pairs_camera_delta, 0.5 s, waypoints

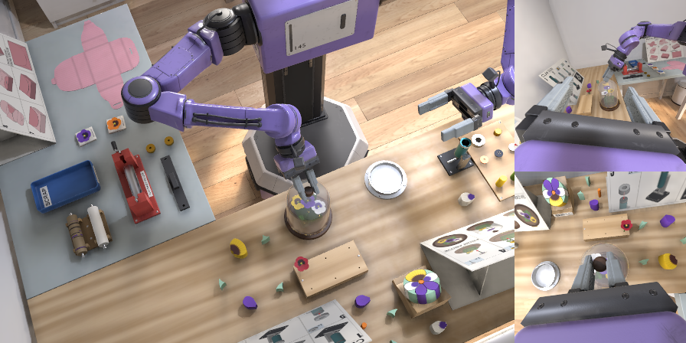R 129 50 1429, 35 81 47, -88 45 -12, 25. L 415 -118 1325, -91 41 -2, -31 -65 69, 94. Base. Camera 2332, -8 -41 -91

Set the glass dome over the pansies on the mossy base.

R: position x=+0 y=+1 z=+6 rotation rx=+0.1 ry=-0.1 rz=+0.0 grip=-10 | L: position x=+0 y=-1 z=+0 | base forward=+0 left=+0 turn_left=+0.0
